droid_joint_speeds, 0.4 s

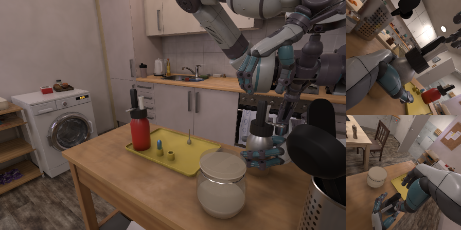R joints -1 142 55 123 108 -103 143, 564 -208 288, 1 1 -100, 22 -97 -1, 59, tips 21 18 153, 30 98 154, 6 98 154. L joints 62 25 -61 128 2 -37 125, 550 -236 83, -2 -100 -7, -100 2 0, 101, tips 21 4 153, 30 -119 154, 6 -116 155. Torso joints 381. Base. Camera 1152 -271 409, -88 -33 -34, -34 94 -3

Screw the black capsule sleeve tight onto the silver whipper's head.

[0.14, -0.39, 0.30, 0.27, -0.34, 0.27, -1.32, 0.49, 0.000, 0.000, 0.000, 0.000, 0.000, 0.000, 0.000, 0.000, 0.000, 0.01, 0.00, 0.00, 0.01, 0.01, -0.01, 0.00, 0.09, -0.001, -0.001, 0.000, 0.000, -0.004, 0.000, 0.000, -0.004, 0.000, -0.003, 0.000, 0.000, 0.000]
